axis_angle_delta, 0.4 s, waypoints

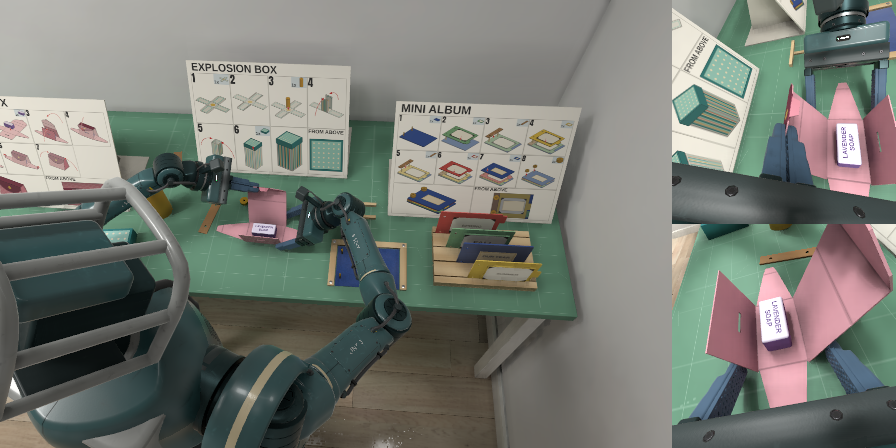R 487 32 21, -25 75 -61, 95 32 0, 85. L 520 127 113, 51 -62 -60, -85 -27 -45, 0. Base. Camera -4 -377 1056, 46 24 -85, 43 -90 -3

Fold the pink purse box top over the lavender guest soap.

right position: -0.2 0.3 0.1; gripper: 5.3
left position: -2.0 -0.7 0.5; rotation: 0.31 -0.95 0.00 7.8; gripper: 0.0
base: 0.0 0.0 0.0
